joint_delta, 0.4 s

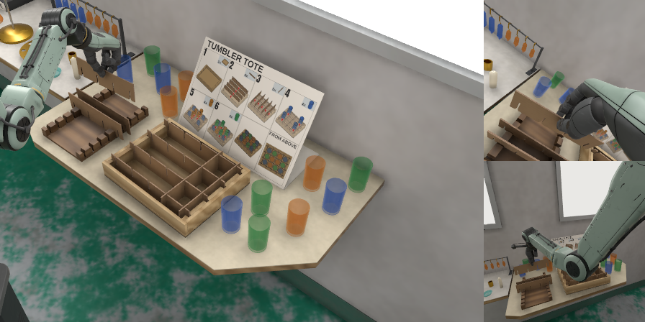R joints 16 25 82 -17 -74 28, 708 -221 180, 0 0 -100, 72 -70 0, 0, tips 19 47 148, 31 64 150, 8 65 149, -13 50 69. Torso joints 802. Base. Camera -646 -470 1160, 69 -9 -72, -10 -99 3

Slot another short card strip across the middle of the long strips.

R503494510486487524501t501512496i499493497m500495498r500502499 B500500500
